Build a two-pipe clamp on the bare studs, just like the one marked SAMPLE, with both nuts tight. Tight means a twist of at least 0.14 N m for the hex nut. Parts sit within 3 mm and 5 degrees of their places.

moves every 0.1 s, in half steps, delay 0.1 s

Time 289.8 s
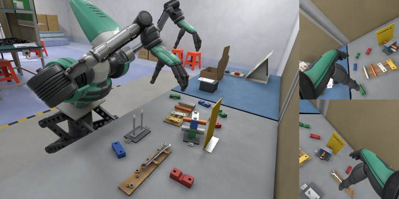C524 R522550400500600501593500464097t515488623i521606624m504606625r487607622l472604602e440544363 L554530487501600500407501536096t515512623i521394624m504394625r487393622l472396602e509529564

hold
R497490501 L497490501e507502494
R495474502499500497500e503490503 L495474502e517506488
R495456502e506480507 L492456503499500497500e520498480
R495446502e506468511 L492446503e518490475
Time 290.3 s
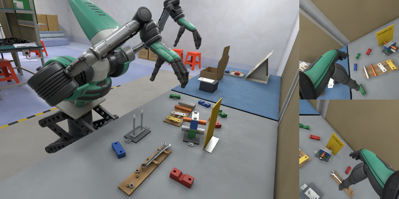C524 R522546400501600500593499464097t515488623i521606624m504606625r487607622l472604602e440542363 L553526487501600499407501536096t515512623i521394624m504394625r487393622l472396602e511529563

R497448503e500462511 L497450501e513482477
R500456500e495460511 L500458500e507478479
R503460499e493458510 L501460498e504474482
R503462499e491458509 L503462499e502476481
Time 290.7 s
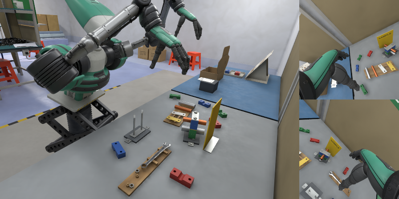C524 R522535400501600500593499464097t515488623i521606624m504606625r487607622l472604602e440534366 L552514488502600499407502536096t515512623i521394624m504394625r487393622l472396602e513525558

R503468499e491460509 L505468498502500501500e503480479
R503480499499500502500e490466507 L505480498e502490481
R503496497501500503500e497486503 L505496498e506508481
L503504497e507512484
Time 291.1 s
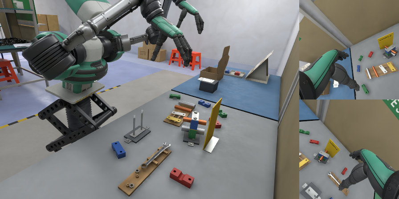C524 R522528400500600500593500464097t515488623i521606624m504606625r487607622l472604602e438525368 L553508487502600499407502536096t515512623i521394624m504394625r487393622l472396602e514522553

R503506497 L505506498501500503500
hold
hold
R497494503
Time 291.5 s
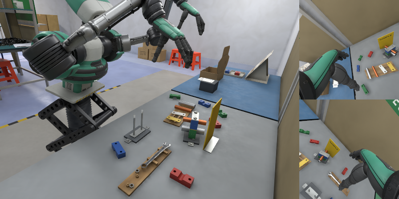C524 R523530399500600501593501464097t515488623i521606624m504606625r487607622l472604602e438525368 L554509487500600500407500536096t515512623i521394624m504394625r487393622l472396602e515523552

B498495491
B493486475
B488477458
L486492487 B485471446
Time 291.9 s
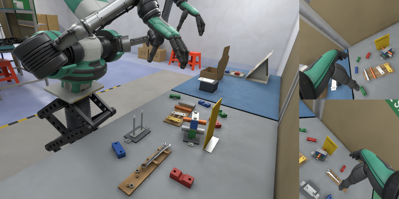C524 R513530389499600500591501458097t515488623i521606624m504606625r487607622l472604602e426525362 L550510474500600499409500542096t515512623i521394624m504394625r487393622l472396602e514523540

B484468440
B485469443
B487475453
B491484469
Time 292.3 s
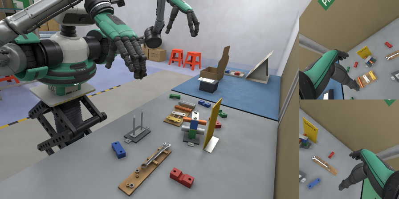C524 R484529364500600501583500444097t515488623i521606624m504606625r487607622l472604602e399525353 L534509442501600500417501556096t515512623i521394624m504394625r487393622l472396602e511523518

B497494486
hold
hold
hold
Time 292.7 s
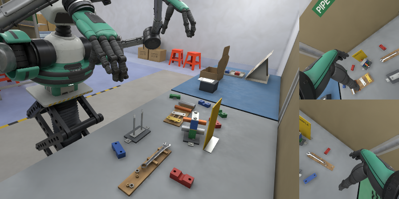C524 R478529360500600501581501441097t515488623i521606624m504606625r487607622l472604602e388525351 L531509437500600499419500559096t515512623i521394624m504394625r487393622l472396602e509523509

hold
hold
hold
hold
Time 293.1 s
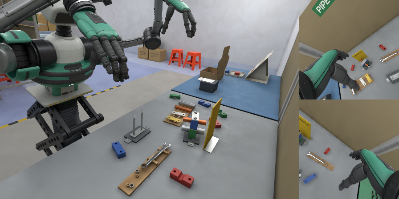C524 R477529359500600501581500441097t515488623i521606624m504606625r487607622l472604602e388525351 L530509436500600499419501559096t515512623i521394624m504394625r487393622l472396602e509523509

hold
hold
hold
Lr500502500
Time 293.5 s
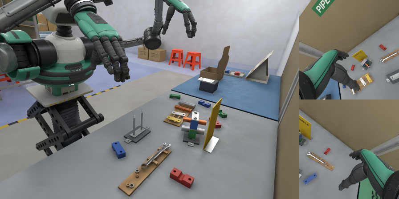C524 R478529360500600501581501441097t515488623i521606624m504606625r487607622l472604602e388525351 L531509436500600499419501559096t515512623i521394624m504394625r487393622l472396602e509523509

Li501500500m501500500r500520501l501508504
Li502500500r501551487l503537506
Li502500500m502500500r502561457l507561486
Lr502540448l506552460
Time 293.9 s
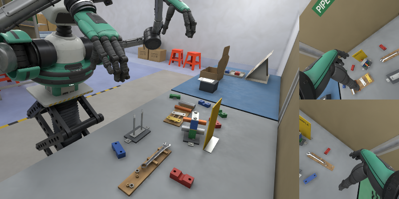C524 R478529360500600501581500441097t515488623i521606624m504606625r487607622l472604602e388525351 L531509436500600499419501559096t515512623i523395624m505394625r488447605l475437606e509523509

Lr502513464l504525456
Lr501501488l500503475
Lr500500498l500500492
L502502501t500498501i500506501m500503500r500500496l500499495
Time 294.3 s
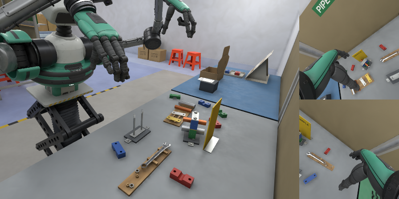C524 R478529360500600501581500441097t515488623i521606624m504606625r487607622l472604602e388525351 L531509436500600499419501559096t515512623i523394624m506394625r490460570l479462564e509523509

L516518509500496500500t500492501i500511501m500508500e501502522
L534538517500490500500t500489501i501514500m500512500e499500550
L555558529500484500500t500488501i501512500m500512500e500510559
L569574538500480500500t500488500i500512500m500512500
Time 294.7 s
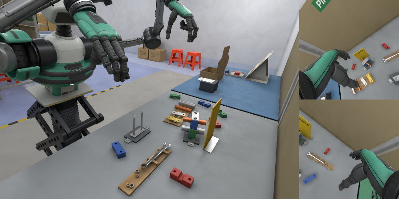C524 R478529359500600501581500441097t515488623i521606624m504606625r487607622l472604602e388525351 L536514438500600500416501555081t515503624i524409625m506404625r490460566l478461560e509523514

L575584538500478500500t500488500i500512500m500512500
L576584536500478500500t500488500i500505500m500512500
L575584538500478500500t500490500i500505500m500505500
L574584540500478500500t500497500m500505500
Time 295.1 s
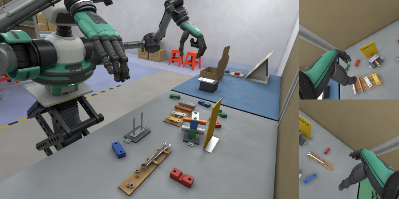C524 R478529360500600501581500441097t515488623i521606624m504606625r487607622l472604602e388525351 L554535448500600500408500539051t515486625i524420625m506420625r490460566l478461560e509533526

L575584538501478498500t500497500
L577584539501478498500t500492499i500504500m500505499
L577584539500478500500t500499500i500501500m500501500
L575584538498476499500t500501500i500499500
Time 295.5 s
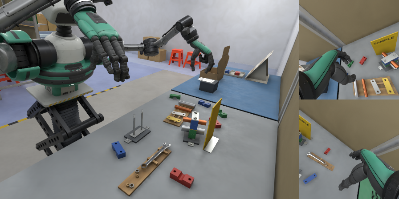C524 R478529360500600501581500441097t515488623i521606624m504606625r487607622l472604602e388525351 L571554456500600500403500523042t515481624i524425625m506424625r490460566l478461560e508540530

L575584538499476497500
L575584538501478498500
L575584538501478498500
L575584538501478498500
